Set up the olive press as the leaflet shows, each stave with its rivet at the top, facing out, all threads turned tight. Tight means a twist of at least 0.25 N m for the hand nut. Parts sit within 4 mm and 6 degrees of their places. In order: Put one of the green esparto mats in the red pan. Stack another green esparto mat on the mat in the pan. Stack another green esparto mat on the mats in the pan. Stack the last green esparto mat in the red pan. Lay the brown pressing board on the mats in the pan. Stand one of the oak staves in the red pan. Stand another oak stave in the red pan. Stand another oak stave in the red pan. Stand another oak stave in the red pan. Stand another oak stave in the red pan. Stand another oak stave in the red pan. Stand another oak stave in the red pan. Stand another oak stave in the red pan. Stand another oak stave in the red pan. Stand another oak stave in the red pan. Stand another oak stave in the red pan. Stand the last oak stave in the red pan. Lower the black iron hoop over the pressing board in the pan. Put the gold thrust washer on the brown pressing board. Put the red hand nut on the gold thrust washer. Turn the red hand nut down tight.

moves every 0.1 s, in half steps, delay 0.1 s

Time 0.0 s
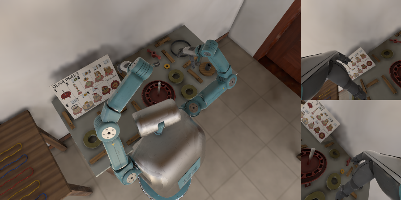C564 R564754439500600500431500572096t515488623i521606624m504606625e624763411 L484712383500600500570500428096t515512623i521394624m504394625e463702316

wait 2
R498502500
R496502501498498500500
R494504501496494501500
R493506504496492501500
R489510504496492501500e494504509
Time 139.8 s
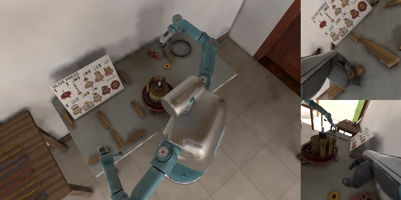C564 R538790489513594468407500464020t515522625i515571625m506543574e609766477 L437838319500600500561500420024t515480624i515427625m506457574e484771238

Lt500498500i500502500
Lt499495500i500505500
hold
Lt500495500i500505500
Lt500496500i500505500
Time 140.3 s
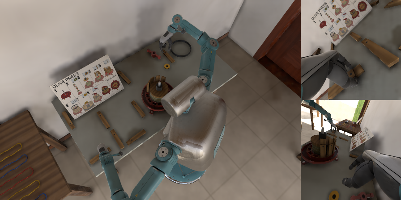C564 R538790489513594468407500464020t515522625i515571625m506543574e609766477 L437838319500600500561500420016t515475624i515431625m506457574e484771238

Lt500496500i500505500
Lt500499500i500501500
Lt501497499i501504499
Lt501495499i501505499m500500497
Lt501494499i501506499
L500498500t500494499m500500497
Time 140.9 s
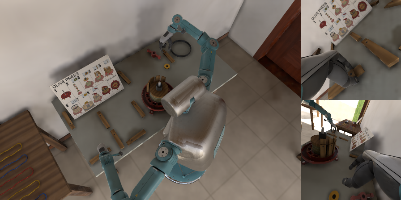C564 R538790489513594468407500464020t515522625i515571625m506543574e608766477 L437838319500600500561500420013t515473624i516434626m506457572e484771238

L498488498m500500497
L495474497m500500497
L491458494m500500497
L485446489
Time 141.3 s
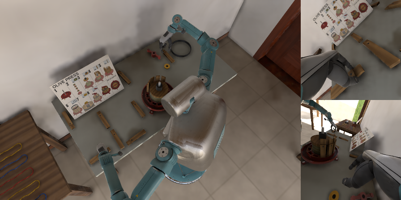C564 R538790489513594468407500464020t515522625i515571625m506543574e608766477 L436834319500600500561500420013t515473624i516434626m507456568e485770238

L480442484
L476444483
L471450479
L468456476
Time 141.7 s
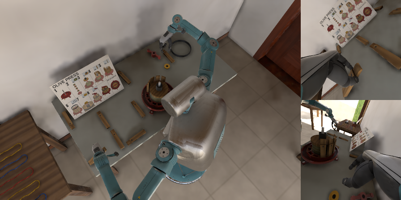C564 R538790489513594468407500464020t515522625i515571625m506543574e609766477 L432823316500600500561500420013t515473624i516434626m507457567e486768237

L471464479
L478476484
L488488492
hold
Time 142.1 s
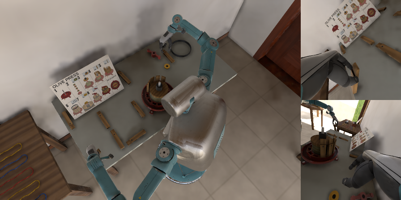C564 R538790489513594468407500464020t515522625i515571625m506543574e609766477 L427816312500600500561500420012t515473624i516434626m507457567e486767237

hold
hold
Lt501492498i500508498m500499498
L500498500t502491498i501509498
L500496500t502490498i501510497m500500497
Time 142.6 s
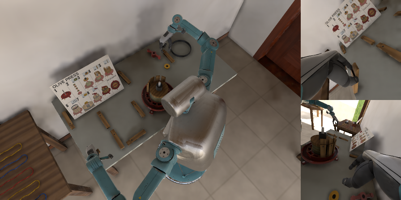C564 R538790489513594468407500464020t515522625i515571625m506543574e609766477 L426816312500600500561500420012t515473624i515434626m507456566e486767237

L500492500t501490498m500499498
L503476504500502500500m500499498
L509460512502504498500
L524448536505506493500
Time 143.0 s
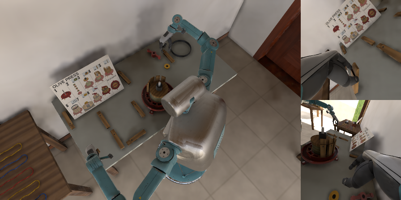C564 R538790489513594468407500464020t515522625i515571625m506543574e608766477 L427813312500600500560500420013t516473624i515435625m507455564e486767237

L538444557508508488500
L548446572509512486500
L551450577509514486500
L554456583509514486500
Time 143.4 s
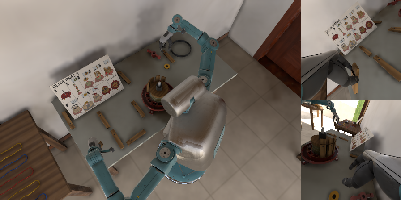C564 R538790489513594468407500464020t515522625i515571625m506543574e608766477 L434802323507600505555500417013t516473625i515435625m507455563e481767240

L554460585509512484500
L556466584509512484500
L557468586509512484500e456496554
L557472586509512484500e458496556
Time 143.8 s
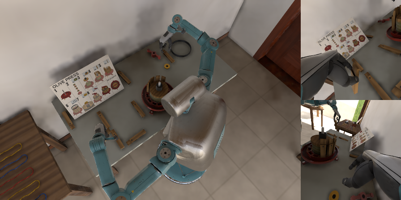C564 R538790489513594469407500464020t515522625i515571625m506543574e608766477 L447793343520597510546500411013t516473625i515435625m507455563e470768253

L557474588509512484500
L557478588509514484500
L557480588507514484500
L559482588507512482500
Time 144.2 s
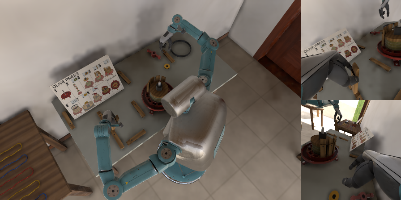C564 R538790489513594469407500464020t515522625i515571625m506543574e608766477 L458788359531594513539500408013t516473625i515435625m507455563e463769263

L559486590507512482500
L558490590507512482500e476502583
L558492590507512484500t499490498e481502584
L559494590507512484500e487506584
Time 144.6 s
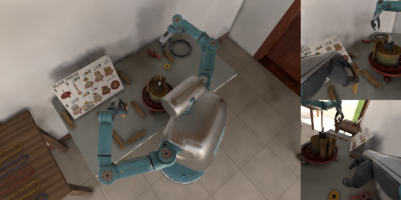C564 R538790489513594469407500464020t515522625i515571625m506543574e608766477 L473784381545588513529499404013t516473625i515435625m507455563e455769286

L560496592507512482500e492510591
R500500500 L559500590505512483500e499512592
L558506590505512483500e505516593
L557512588505512483500e510518590
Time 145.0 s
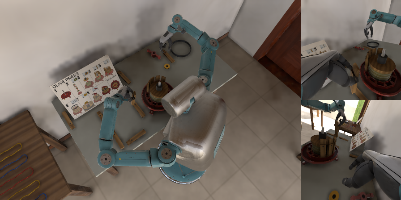C564 R538790489513594469407500464020t515522625i515571625m506543574e608766477 L484784397556582512521500402013t514473625i515435625m507455563e454771300

L557518580503510485500
L556524556502506489500
L553528530503504495500
L541526512
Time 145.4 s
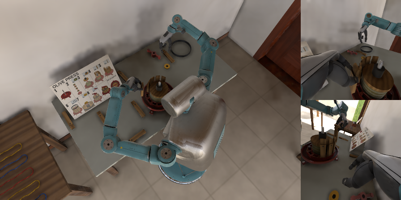C564 R538790489513594468407500464020t515522625i515571625m506543574e608766477 L496787414565576508513499401013t514473625i515435625m507455563e457775317

L529520504t502490497
L515508503
L506502501
hold
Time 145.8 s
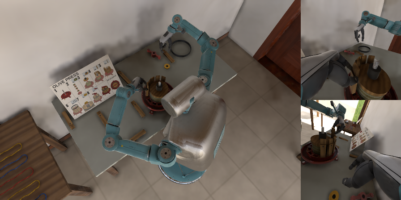C564 R538790489513594468407500464020t515522625i515571625m506543574e608766477 L503791415565575509512501401013t515473624i515435625m507455563e458777319

hold
hold
hold
L500502500500500498500
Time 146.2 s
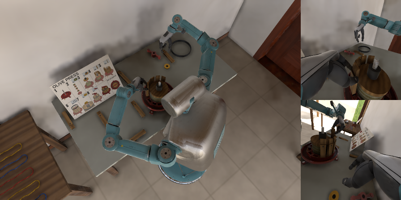C564 R538790489513594468407500464020t515522625i515571625m506543574e608766477 L503791415565575509512501401013t515473624i515435625m507455563e458777320

L502504500499500496500
L502506500499502496500
L502508500501502496500
L502510500
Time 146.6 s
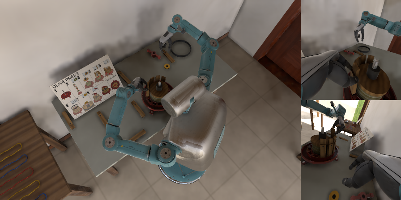C564 R538790489513594468407500464020t515522625i515571625m506543574e608766477 L504792415567574508512500401013t515473624i515435625m507455563e458778319

L500510500
L500512500
L500514500
L500512500
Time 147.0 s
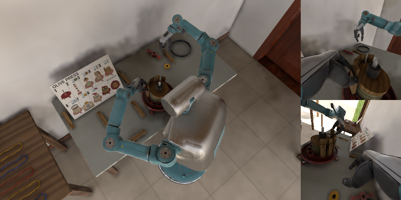C564 R538790489513594468407500464020t515522625i515571625m506543574e608766477 L504794415568573508512500401013t515473624i515435625m507455563e458780319

L500508500
hold
hold
L500500500
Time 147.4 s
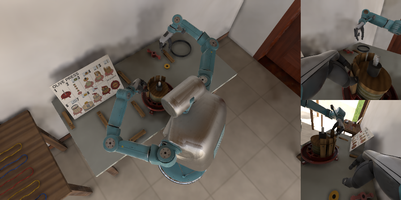C564 R538790489513594468407500464020t515522625i515571625m506543574e608766477 L504796415568573508512500401013t515473624i515435625m507455563e458781319

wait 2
L500506500
L500512500
L500516500
L500514500t501492499i501507499
L500510500t500497500i500502500
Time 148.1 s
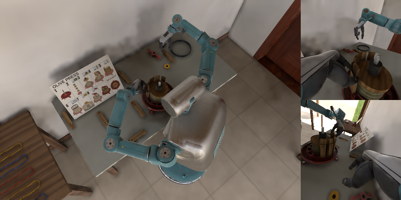C564 R538790489513594468407500464020t515522625i515571625m506543574e608766477 L504798415568573508512500401013t515473624i515435625m507455563e458783319

Lt500501500i500499500
Lt500502500
Lt500502500i500499500
Lt500502500i500498500
Lt500502500i500497500
Lm500500501
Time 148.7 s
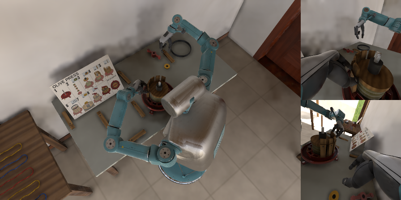C564 R538790489513594468407500464020t515522625i515571625m506543574e608766477 L504799415568573508512500401017t515475625i515432626m507455563e459783318

Lm500501503
hold
hold
hold
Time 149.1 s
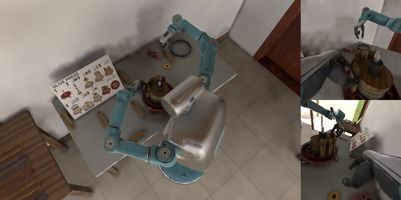C564 R538790489513594468407500464020t515522625i515571625m506543574e608766477 L504799415568573508512500401019t515477625i515430625m507456566e459783318

R502504518502498502500t500495500i500505500 L491494498
R504512540507496503500t500493500i500507500 L479486498
R507526564513492505500 L467472497m500500501
R508538576516488507500 L458460494m500501504
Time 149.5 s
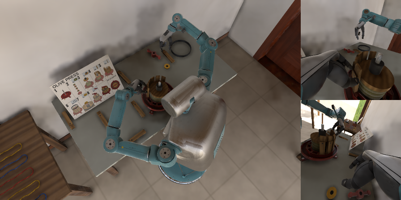C564 R538792494512595472408500462027t515517625i515576625m506543574e607767477 L501797415568573508512500401019t515477625i515430626m507456566e458783318

R508550580518488507500 L455450481498500502500m500500506
R508560576518488509500 L453448463499500504500m500500505e487462468
R508568568518488509500 L454460434500498508500m500501503
R509574562518488509500 L451476412498498511500m500500502
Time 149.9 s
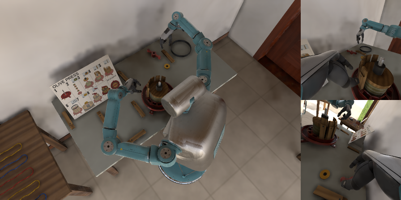C564 R540803511508598484411499454030t515516625i515578625m506543574e599769479 L491787409566575508512500401019t515477625i515430626m507456572e457777315

R507582554518488509500 L450488404498498511500m500500502
R505584546518488509500 L449492402498498511500
R505572534516490507500 L451498402497498513500
R504552522511492506500 L451502400497498513500e508490409
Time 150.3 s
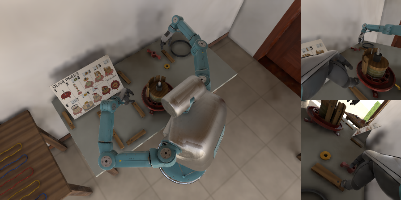C564 R541822523502600497416500445030t515516625i515578625m506543574e592774479 L479785387558581509515501401018t515477625i515430626m507457574e455775291

R502528510 L451504400496498511500e514490409
L449504402496498511500e521494412
R500500500502500500500 L449506402497500513500e526496417
L449508402499500513500e530496418
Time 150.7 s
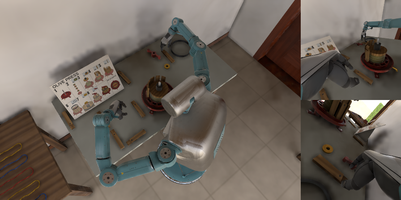C564 R542825524500600499417500444030t515516625i515578625m506543574e591776479 L470785368552585509516500401018t515477625i515430626m507457574e458774277

L451508402496498511500e534494419
L449508402496498511500e538492425
L450508404497498513500
L451510404497498513500
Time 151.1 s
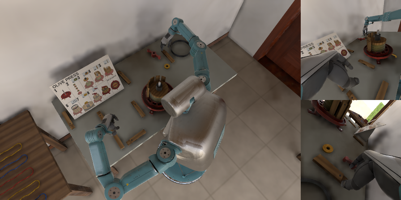C564 R542825524500600500417500444030t515516625i515578625m506543574e592776479 L459787347544590508518500402018t515477625i515430626m507457574e465772260

L451510402496498511500
L452510406496498511500
L459508423498498509500
L470506445497500507500
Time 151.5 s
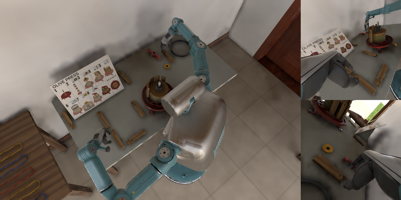C564 R542825524500600500417500444030t515516625i515578625m506543574e592776479 L448790326535593508520501402018t515477625i515430626m507457574e476770246

L484504471
L496502491498500502500
hold
hold
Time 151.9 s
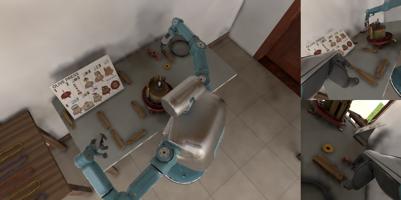C564 R542825524500600500417500444030t515516625i515578625m506543574e592776479 L446790322533594507519500402018t515477625i515430626m507457574e477769244

hold
R498516500t500503500i500499500
R498532500t501507499i501495499m500500499
R500548500t500503500i500498500m500500501
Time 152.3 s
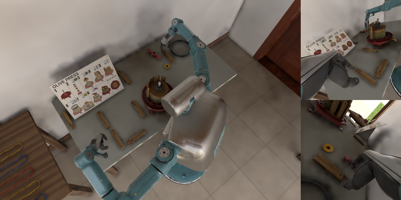C564 R541828524500600500417500444028t515517625i515577625m506543574e592776479 L446790322533594507519500402018t515477625i515430626m507457574e477769244

R502554500t500502500i500498500m500500501
R500544500t500504500i500496500m500500498
R498526500t500501500i500499500m500501500
R500512500t500498500
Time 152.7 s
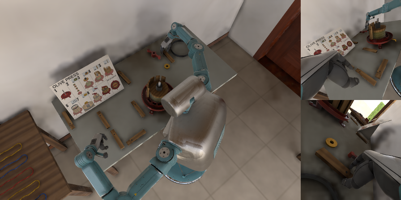C564 R541837524500600500417500444022t515522624i515573625m506543573e589780478 L446790322533594506519500402018t515477625i515430626m507457574e477769244

Rt500497500m500500501
hold
Rt500503500i500498500
Rt500505500i500496500
Rt500505500i500496500
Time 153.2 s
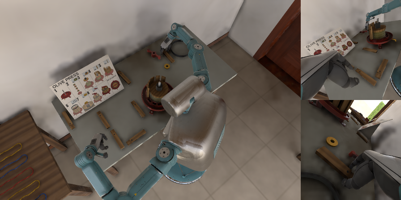C564 R542838524500600500417500444024t515520624i515574625m506544574e589781478 L446790322533594506519500402018t515477625i515430626m507457574e477769244

Rt500504500i500496500
Rt500504500i500496500
Rt500504500i500496500
Rt500504500i500496500
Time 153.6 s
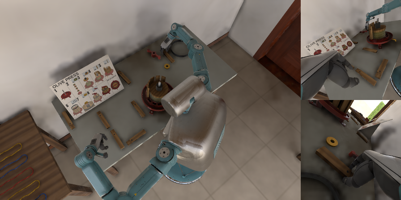C564 R542838524500600500417500444015t515526624i516569625m506543574e589781478 L446790322533594506519500402018t515477625i515430626m507457574e477769244

Rt500499500i500498500
Rt500503499i500497499
Rt500505499i500495499m500500497
Rt500506499
Rm500500497
R500498500m500500497
R502488498i501495499m500500497
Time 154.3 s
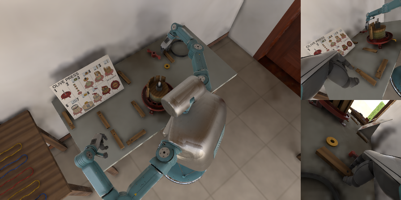C564 R542838524500600500417500444013t515528624i515567625m506544571e589781478 L446790322533594506519500402018t515477625i515430626m507457574e477769244

R503474495m500500497
R506458491e533476501
R509446486
R516442480
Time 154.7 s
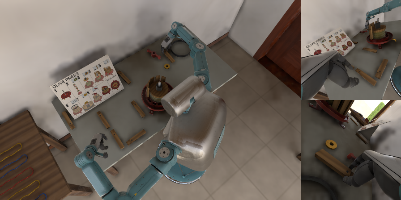C564 R542833523500600500417501444013t515528624i516567625m506544567e593778479 L446790322533594506519500402018t515477625i515430626m507457574e477769244

R517446476
R520450469
R522454467
R521464471
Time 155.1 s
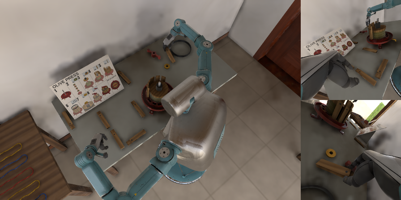C564 R545821518501600501417501444013t515528624i516567625m506544567e604773478 L446790322533594506519500402018t515477625i515430626m507457574e477769244

R516476478
R508488488
R503496495
hold
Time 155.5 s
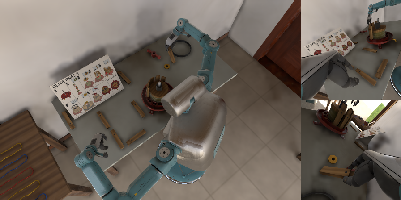C564 R549816513500600501417501444013t515528624i516567625m506544567e611769476 L446790322533594507519500402018t515477625i515430626m507457574e477769244

R500500500498500500500
hold
hold
Rt501508498i500492498m500501498
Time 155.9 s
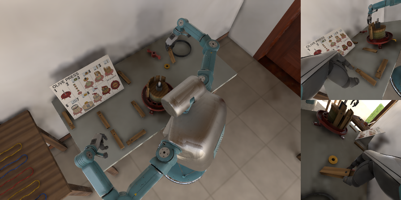C564 R549816513500600500417500444013t515528624i516567625m506544567e611770476 L446790322533594506519500402018t515477625i515430626m507457574e477769244

Rt502509498i501491498
R500496500t501510498m500500497
R500490500m500500497
R500474500502496502500i501491498
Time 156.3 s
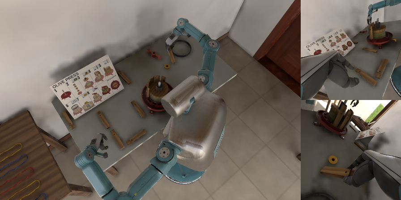C564 R549815513500600500417500444012t516528624i515567625m506544565e611770476 L446790322533594506519500402018t515477625i515430626m507457574e477769244

R502458498503492504500t501509498m500501499
R502444489507482505500
R502438481509472506500
R502438471510466510500
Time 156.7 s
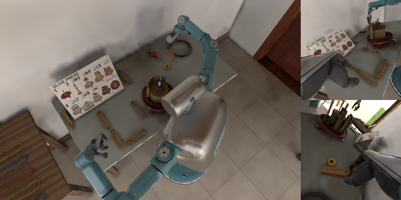C564 R549806512497600503423500436012t515528624i515567625m506545563e611768476 L446790322533594506519500402018t515477625i515430626m507457574e477769244

R500444461511466512500
R502450451509466512500
R503456444507464513500
R502462442507464513500
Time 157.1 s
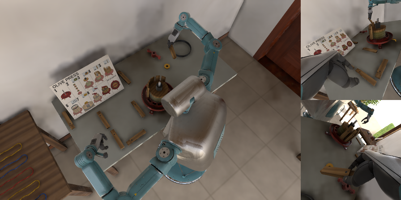C564 R549795505488599509439500421012t516528624i515567625m506545563e614766475 L446790322533594506519500402018t515477625i515430626m507457574e477769244

R502468438507464513500
R501472436505464515500
R503476434503466516500
R503480434503466516500
